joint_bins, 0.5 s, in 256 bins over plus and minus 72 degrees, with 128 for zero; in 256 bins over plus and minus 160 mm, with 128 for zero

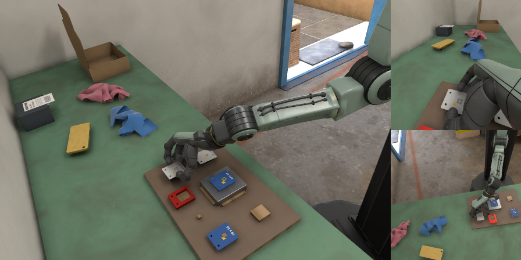R joints -1 4 85 -32 -48 95, 674 -53 37, 56 22 -80, 36 -93 0, 26, tips 22 25 129, 22 87 131, 8 52 77, -13 50 69. Torso joints 783. Camera 651 558 657, -7 -78 -62, -98 18 -11

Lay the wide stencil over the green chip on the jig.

120 118 145 126 116 132 24 128 128 128 128 128 128 128 129 127 128 129 127 128
